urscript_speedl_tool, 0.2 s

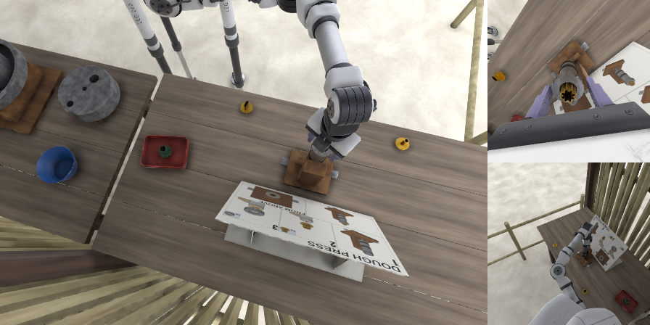R 162 693 241, -1 100 0, 70 1 -72, 65. Base. Camera 901, -6 96 28, 100 6 0

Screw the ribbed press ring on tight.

speedl(in_tool([0.000, 0.000, 0.000, -0.01, 0.03, -2.10]), a=5)
rq_move(105)
set_base([0.000, 0.000, 0.00])
